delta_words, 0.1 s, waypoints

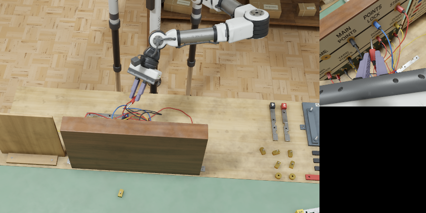R -57 1320 923, -36 70 -62, -87 -1 49, 14. Base. Camera 1596, 2 83 55, 100 -3 0

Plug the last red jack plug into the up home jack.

R right 109 down 9 near 15 ccw 18 close 14
